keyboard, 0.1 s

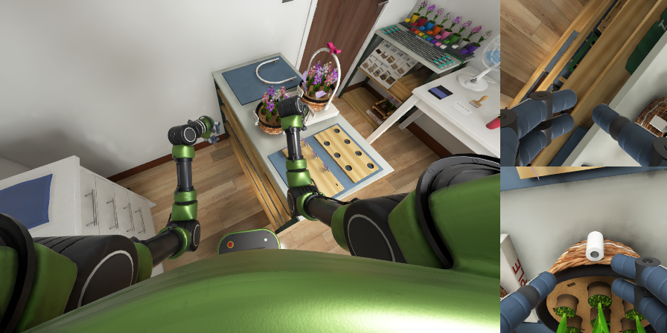R 205 656 575, -3 94 33, -90 12 -42, 46, tips 0 -32 146, 12 31 146, -12 31 147. L -163 652 499, 20 91 36, 43 -41 80, 13, tips 0 16 145, 12 -14 146, -12 -15 146. Base. Camera 804, 0 89 45, 100 0 0

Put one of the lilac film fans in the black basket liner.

R> d6 f2 s7 k1 l2 x17 thumb 0 8 0 index 0 -8 0 middle 0 -8 0
